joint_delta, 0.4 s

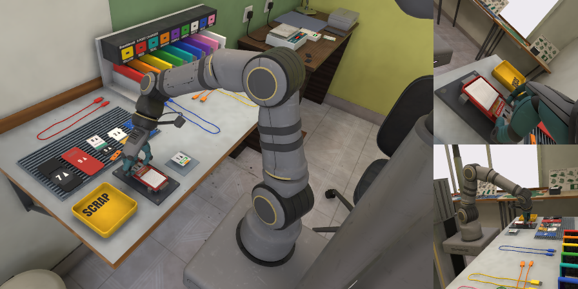R joints 19 15 17 109 36 68 -108, 406 81 22, -9 0 -100, 1 100 0, 19, tips 14 17 91, 14 60 92, 5 36 58. Torso joints 445. Base. Camera 10 416 586, 35 -65 -67, -82 -56 11

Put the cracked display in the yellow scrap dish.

R501496500499500505502485t501508498i502488496m500501498 B500500500
